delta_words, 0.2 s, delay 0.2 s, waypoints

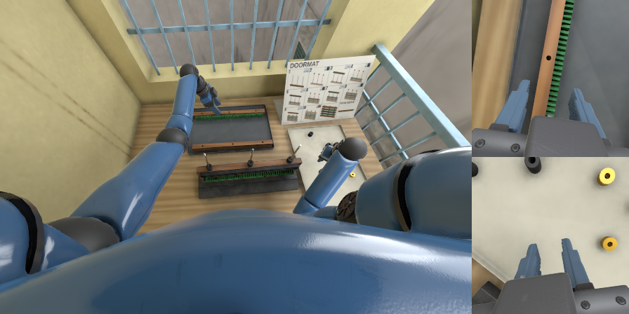R 404 649 299, 16 96 25, 83 0 -55, 32. L -95 628 597, 43 90 3, 7 0 -100, 55. Base. Camera 709, 0 90 44, 100 0 0

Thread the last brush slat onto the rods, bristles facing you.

R up 1 tipaway 0 L right 2 down 42 away 1 tipaway 0 B500500500
